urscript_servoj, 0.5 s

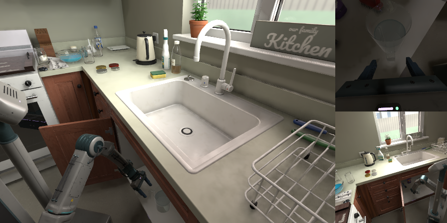R joints -87 52 -10 106 123 -35 139, 280 463 290, 59 -8 -80, -12 -99 1, 77. Torso joints 21. Camera 541 -181 1318, -16 84 -52, 98 19 0
servoj([-1.5191, 0.9040, -0.1682, 1.8568, 2.1519, -0.6148, 2.4179])
rq_move(76)
set_torso([0.021])

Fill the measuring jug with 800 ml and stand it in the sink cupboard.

servoj([-1.5573, 0.8158, -0.1175, 1.8860, 2.2054, -0.7047, 2.3972])
rq_move(70)
